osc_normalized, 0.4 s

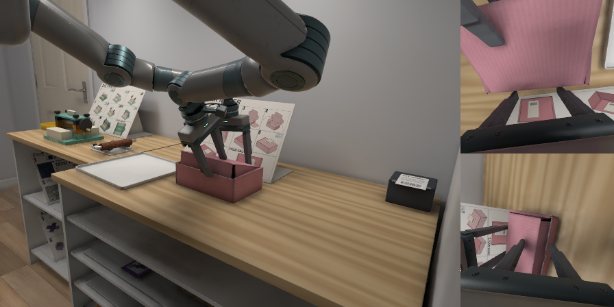R 593 -38 100, 49 6 -87, -86 -10 -50, 67. L 747 20 63, 13 -9 -99, -11 99 -10, 102. Base. Camera -37 -671 375, 71 65 -26, 68 -73 4

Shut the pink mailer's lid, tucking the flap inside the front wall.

[-0.043, -0.003, -0.099, -0.023, 0.194, -0.001, -0.05, 0.000, 0.000, 0.000, 0.000, 0.000, 0.000, -0.60, 0.000, 0.000, 0.000]
